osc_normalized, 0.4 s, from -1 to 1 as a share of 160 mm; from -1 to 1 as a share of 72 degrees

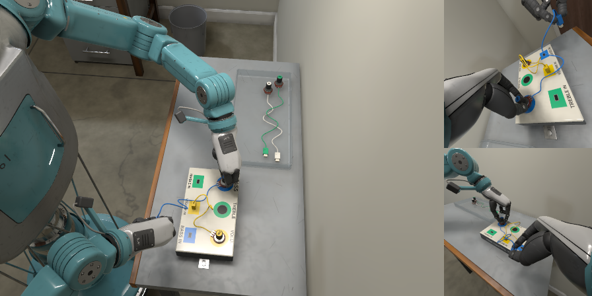R 403 -18 112, -18 55 -82, 95 30 -1, 0, tips 15 35 124, 16 53 125, 7 44 63. L 511 143 59, 2 -4 -100, -57 82 -4, 4, tips 15 -33 124, 16 -59 126, 6 -45 64. Base. Camera 605 -290 839, -13 55 -83, 97 23 0

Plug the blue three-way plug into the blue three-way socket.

[0.000, 0.000, 0.000, 0.000, 0.000, 0.000, 1.00, 0.000, 0.000, 0.000, 0.000, 0.000, 0.000, 0.000, 0.000, 0.000, -0.042, 0.028, -0.130, 0.000, 0.000, 0.000, 1.00, 0.001, -0.021, -0.003, 0.005, 0.031, -0.008, 0.000, 0.000, 0.000, 0.000, 0.000, 0.000]
